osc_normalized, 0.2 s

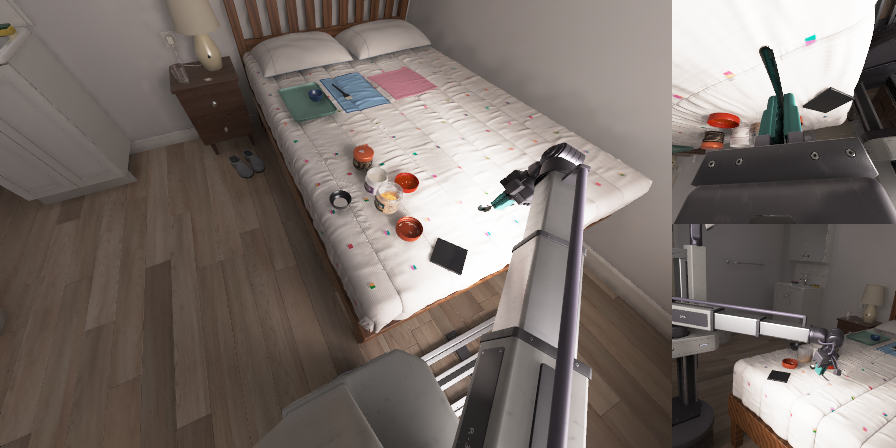R 644 433 103, -34 7 -94, -21 -98 0, 5. Base. Camera -17 234 673, 22 50 -84, 92 -40 0

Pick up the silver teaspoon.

[0.001, 0.000, 0.128, 0.000, 0.000, 0.000, 1.00, 0.000, 0.000, 0.000]
